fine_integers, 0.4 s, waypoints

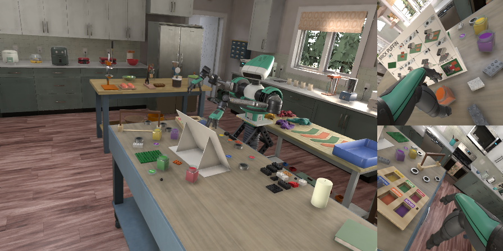R 442 -274 241, 0 0 -100, 100 -1 0, 96, tips 15 -12 123, 23 106 124, 6 106 125, -10 40 66, -21 39 60. L 593 284 130, -1 0 -100, -94 -35 1, 74, tips 15 -2 125, 24 -91 125, 6 -91 126, -10 -40 66, -21 -39 59. Base. Camera 1552 1738 770, -44 -83 -34, -89 44 8
44206,-27404,24070,-22286,-22119,-13,9600,1512,-1230,12299,2319,10557,12428,591,10635,12532,-970,3994,6612,-2097,3938,5967,59287,28417,12969,25735,-17957,-161,7370,1473,-242,12452,2419,-9108,12547,626,-9116,12563,-981,-4050,6616,-2110,-3864,5897,0,0,0

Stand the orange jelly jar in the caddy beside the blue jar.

44215,-27404,24068,-22282,-22120,-5,9600,1492,-1200,12307,2326,10562,12426,597,10635,12531,-1027,3983,6652,-2072,3937,5965,60834,32897,11285,26303,-17207,-80,7414,1482,-175,12449,2416,-9128,12545,621,-9135,12564,-992,-4061,6538,-2039,-3878,5826,10,-8,-1
